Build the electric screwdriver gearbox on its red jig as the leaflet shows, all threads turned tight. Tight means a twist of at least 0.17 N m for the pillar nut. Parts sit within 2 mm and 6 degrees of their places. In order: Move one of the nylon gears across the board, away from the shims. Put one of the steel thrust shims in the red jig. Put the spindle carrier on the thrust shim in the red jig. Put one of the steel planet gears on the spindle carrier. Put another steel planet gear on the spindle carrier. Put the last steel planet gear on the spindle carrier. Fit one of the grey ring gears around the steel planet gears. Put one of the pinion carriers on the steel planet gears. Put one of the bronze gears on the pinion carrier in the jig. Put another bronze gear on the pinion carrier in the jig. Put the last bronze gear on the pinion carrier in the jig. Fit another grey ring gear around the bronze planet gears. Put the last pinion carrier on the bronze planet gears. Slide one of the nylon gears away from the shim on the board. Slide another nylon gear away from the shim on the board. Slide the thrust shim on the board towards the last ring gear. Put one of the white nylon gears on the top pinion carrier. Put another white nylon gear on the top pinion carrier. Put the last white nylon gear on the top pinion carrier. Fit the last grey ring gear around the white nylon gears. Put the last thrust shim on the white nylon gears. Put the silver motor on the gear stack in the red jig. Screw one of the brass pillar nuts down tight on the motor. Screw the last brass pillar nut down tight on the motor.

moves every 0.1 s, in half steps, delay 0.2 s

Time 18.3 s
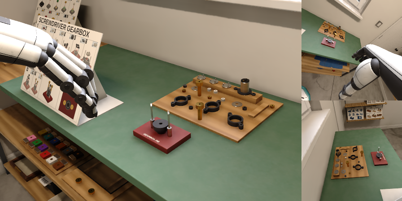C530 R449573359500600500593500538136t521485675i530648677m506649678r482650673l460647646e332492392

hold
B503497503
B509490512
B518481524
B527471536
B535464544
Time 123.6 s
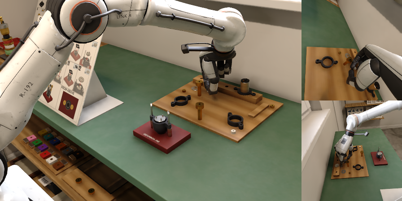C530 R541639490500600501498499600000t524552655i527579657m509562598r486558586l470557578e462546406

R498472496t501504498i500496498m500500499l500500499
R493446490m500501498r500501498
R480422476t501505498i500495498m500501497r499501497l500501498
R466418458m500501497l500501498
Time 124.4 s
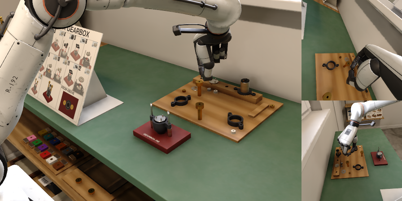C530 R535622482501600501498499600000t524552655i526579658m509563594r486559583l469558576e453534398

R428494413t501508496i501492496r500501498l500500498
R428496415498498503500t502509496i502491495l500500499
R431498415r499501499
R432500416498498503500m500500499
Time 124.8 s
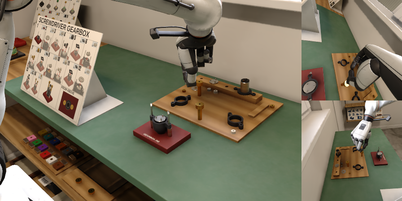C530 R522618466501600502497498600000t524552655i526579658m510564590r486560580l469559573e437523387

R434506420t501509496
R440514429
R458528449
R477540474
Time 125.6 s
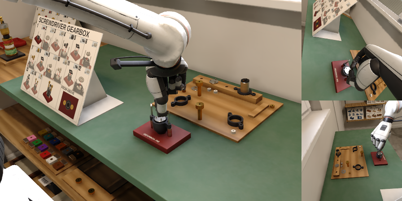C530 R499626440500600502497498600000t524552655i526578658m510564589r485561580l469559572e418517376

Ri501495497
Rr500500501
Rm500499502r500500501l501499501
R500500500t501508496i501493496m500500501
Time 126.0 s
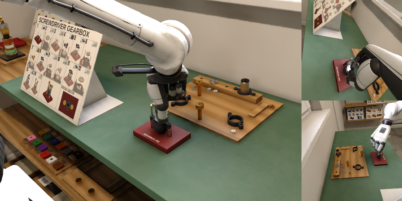C530 R499630440500600501496499600000t524552655i526578658m510564590r486561580l469559573e420517377

R500502500i501492496m500500499r500500499l500500499
R500506500
R498508499t502509496m500500498r500501498
hold
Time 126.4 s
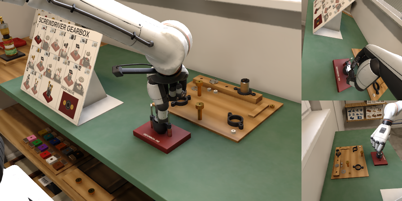C530 R499630440500600501496499600000t524552655i526578658m510563592r486560581l469558574e420517377

hold
hold
hold
R500500500l501501500
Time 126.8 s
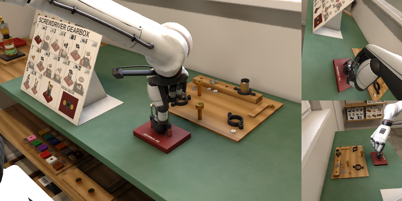C530 R499631440500600501496499600000t524552655i526578658m510563589r486561580l469559573e421517377

R500502500
hold
Rt502510495i502491495
Rt502512494i502489494
Rt502513494i502488494
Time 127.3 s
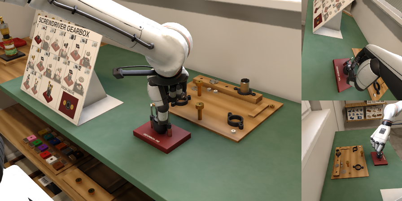C530 R500631440500600501496499600000t524552655i526578658m510563589r486561580l469560572e421517377

R497502500t503515492i503486492
R497504500t503517492i503485491
R497506500
hold
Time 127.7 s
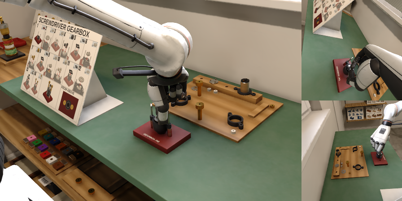C530 R499631440500600501496499600000t524552655i526578657m510563589r486561580l469560572e421517377

hold
R498490499t504514493i503487493
R498476499t503513494i502488494
R500464500t503510495i502490495m500501499
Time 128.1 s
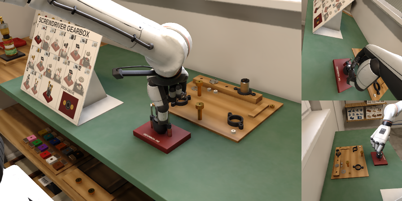C530 R499631440500600501496499600000t523552655i526578657m510563589r486561580l469560572e421517377

R500462500t502506497i501494497r499500499l500500499
R503460502t502505497i501495497
R509462509m500499501r499500500l501499501
R528468530m500499502r500500501
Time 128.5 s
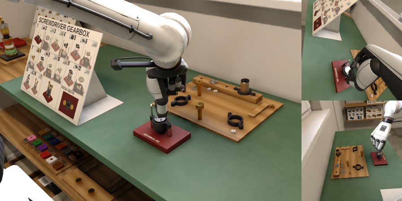C530 R499625440500600501496499600000t524552655i526578658m510564589r486561579l469560572e418517376

R543478549i501496498r500500502
R542490551l501500501
R537498544t501506497i501495497
R540502547t501507497i501494497r500500499
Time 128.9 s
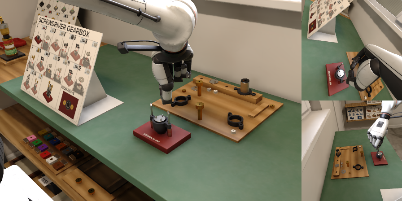C530 R505618446500600501496499600000t525551655i526578658m510563590r485561580l469559573e422518378

R550502556m500500499l500500499
R559504568t501508496i501493496
R563506576t501509496i501492496r500501499
R566506580502502497500
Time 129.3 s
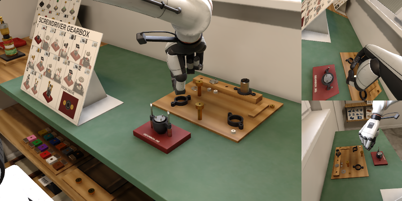C530 R515618457499600500496500600000t525551655i526578658m510563590r486561581l469559573e433521384

R567506581
R564506579
R559510575
R548528563
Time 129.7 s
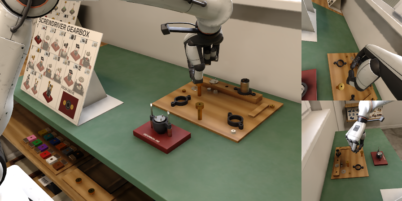C530 R527619472499600500497500600000t524552655i526578658m510563589r486561580l468559573e448530394

R535552548
R520574527
R512582514
R505574504
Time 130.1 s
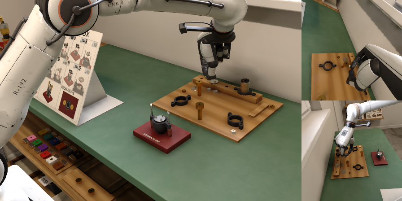C530 R540626488499600500497500600000t524552655i526578658m510563589r486561580l468559573e460542404

R500558500
R498530499
hold
hold
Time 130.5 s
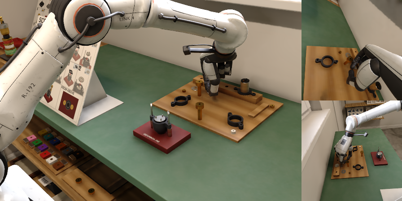C530 R542642490500600501497499600000t524552655i526578658m510563589r486561580l468559573e464548407

Rt501507497i501494496m500501499r500500499
R498502499t501505498i501496497m499500500
R498508499i501496498m500500502r500499501l501500501
R498516499r500499502
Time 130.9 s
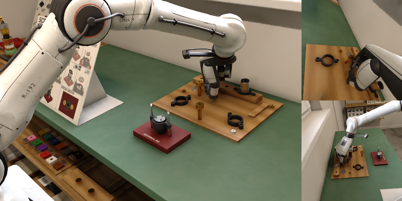C530 R542643490500600501497499600000t524552655i526578658m510564589r486561580l468559573e464548406

Rm500500502l501499502
hold
hold
R498498499
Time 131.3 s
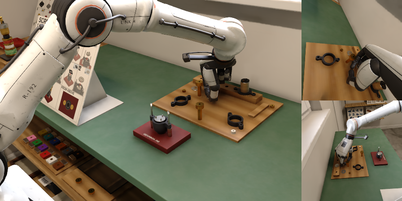C530 R542646490500600501497499600000t524552655i526578658m509564591r486560581l469559574e464548407

Rt501503499m500500501
Rt500501500i500499500
Rt500499500i500501500m500500499
Rt500499500i500502500m500500499
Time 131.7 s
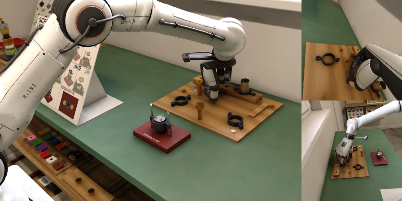C530 R542646490500600501497499600000t524552655i526578658m509564592r486560582l469558574e464548407

Rt500498500i500503500
Rt500494500i499507500m500499505r500499503l500499502
Ri499507499m500499508r500500505l500500504
Rt500497499m500499510r500500506l501499504
